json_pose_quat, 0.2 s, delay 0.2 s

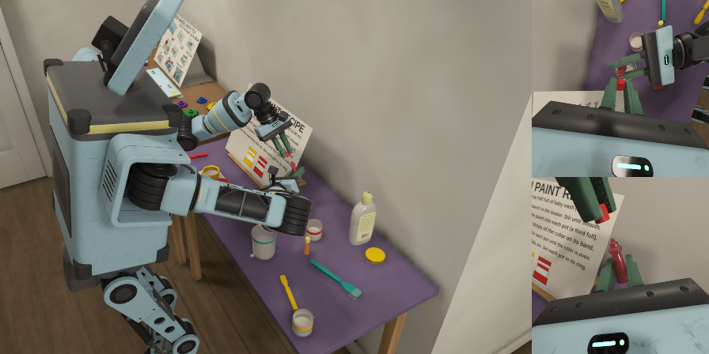R 556 -26 182, 88 47 1, 43 -80 42, 20. L 524 1 255, 28 -40 -87, -95 -3 -30, 14. Base. Camera -166 -1075 1127, 39 69 -61, 87 -49 0
{"right": {"position": [0.556, -0.026, 0.182], "rotation": [0.020, -0.630, -0.315, -0.710], "gripper": 0.020}, "left": {"position": [0.524, 0.001, 0.255], "rotation": [0.038, 0.670, -0.697, 0.252], "gripper": 0.014}, "base": [0.000, 0.000, 0.000]}

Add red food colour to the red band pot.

{"right": {"position": [0.557, -0.020, 0.186], "rotation": [0.002, -0.593, -0.353, -0.724], "gripper": 0.019}, "left": {"gripper": 0.000}}
